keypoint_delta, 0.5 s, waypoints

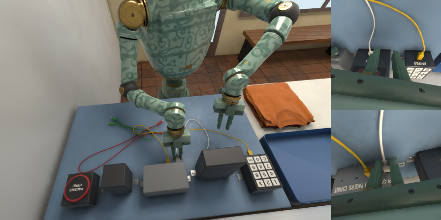R 37 665 237, 5 87 -50, 100 0 9, 16. L 240 591 344, -6 90 -42, 99 -1 -17, 26. Base. Camera 709, -2 80 59, 100 2 0

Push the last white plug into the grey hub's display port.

R501500490516500500484500498 L500500500 B500500500
